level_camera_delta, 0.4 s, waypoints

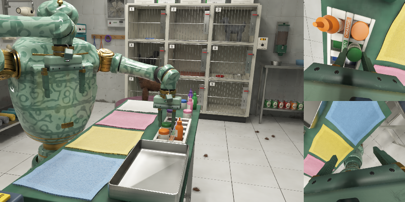R -286 193 880, 0 100 0, -75 0 -66, 110. L 72 367 1078, 0 100 -1, -97 0 22, 43. Base. Camera 430, 1 24 97, 100 -3 0

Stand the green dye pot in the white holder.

R500500500 L500510500500500500496 B500500499
